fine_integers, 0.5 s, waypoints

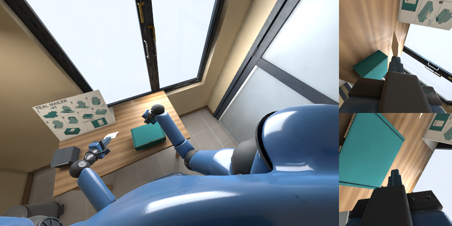R 548 10 163, 34 37 -86, 57 65 50, 0. L 482 268 170, 78 -34 -52, 56 -1 83, 0. Base. Camera 99 -22 862, 54 -17 -82, -30 -95 0
54778,986,16286,10200,26780,7212,0,48203,26783,17037,16785,13800,5454,24,0,0,0

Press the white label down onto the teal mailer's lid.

54784,1003,16283,10199,26780,7215,0,47925,6452,16624,16481,14190,5721,0,17,-2,-1
